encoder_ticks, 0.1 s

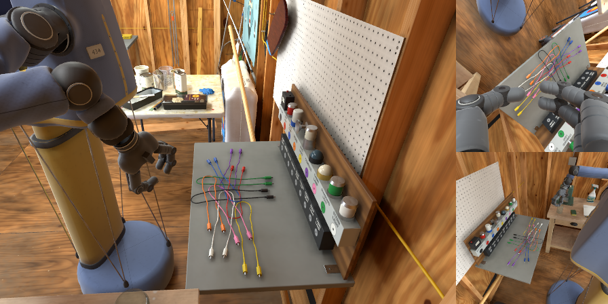R joints 33 84 -30 133 -70 14 69, 521 -368 318, 11 48 -87, 32 81 49, 21, tips 0 -22 159, 15 21 160, -15 21 160. Torso joints 853. Base. Camera 874 -969 837, -21 81 -54, 97 26 1
2424,3009,1711,3556,1249,2203,2828,21,0,-22,159,15,21,160,-15,21,160,853,0,0,2048

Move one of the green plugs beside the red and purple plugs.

2542,2972,1582,3559,1253,2184,2842,21,0,-22,159,15,21,160,-15,21,160,853,0,0,2048
